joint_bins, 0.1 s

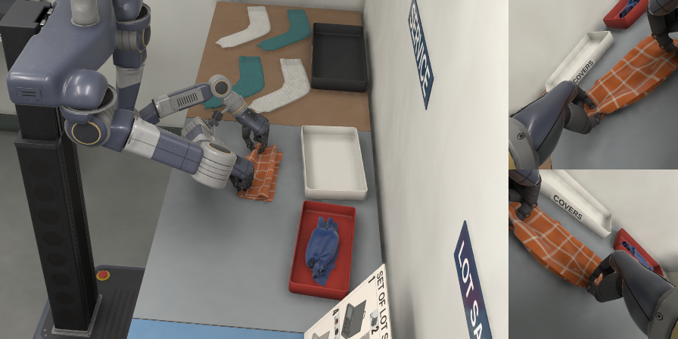R joints -2 68 -114 90 26 -82 115, 420 64 816, 8 -1 -100, 100 -4 8, 0, tips 16 39 123, 17 54 123, 7 45 63, -10 43 56, -22 42 51. L joints 82 -3 -61 105 23 -69 -39, 450 252 816, 9 -1 -100, -96 26 -9, 0, tips 16 -37 123, 16 -57 124, 7 -45 63, -10 -43 56, -22 -42 51. Torso joints 604. Base. Camera 509 -1517 2175, -3 78 -63, 100 7 4

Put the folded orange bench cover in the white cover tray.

127 130 129 130 126 124 128 0 128 128 128 128 127 128 128 128 128 128 128 128 128 128 128 128 128 129 131 132 127 127 0 128 128 128 128 128 128 128 128 128 128 128 128 128 128 128 128 128 128 128
